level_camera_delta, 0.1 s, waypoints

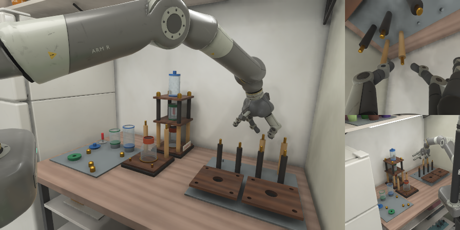R 385 231 769, 41 87 29, -48 -6 88, 42, tips 0 -34 176, 30 124 157, 0 32 178, -30 124 157. Base. Camera 417, 0 21 98, 100 -2 0

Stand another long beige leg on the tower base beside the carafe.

R500509499500500500494t500503500i500500500m500497500r500500500 B500500500
